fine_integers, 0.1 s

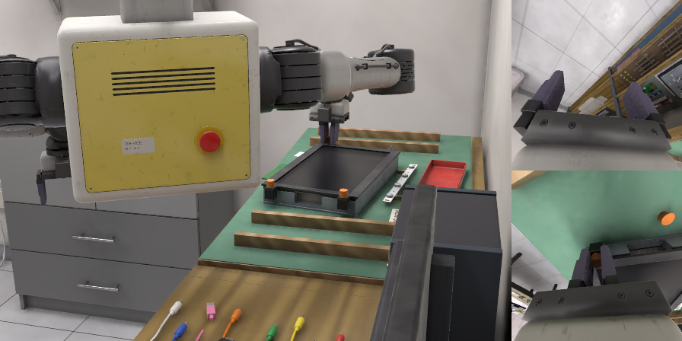R 601 -488 74, 2 -2 -100, -61 -80 0, 16. L 440 196 31, 0 0 -100, 0 -100 0, 94. Base. Camera -1157 85 586, 93 -20 -31, -21 -98 -2
60120,-48786,7366,29675,-10016,381,1585,44038,19646,3126,31412,5,-1,9400,0,0,0

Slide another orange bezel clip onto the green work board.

59961,-48711,7561,29436,-9936,1351,816,44012,19651,3123,31413,5,-4,9400,-5,-10,-1
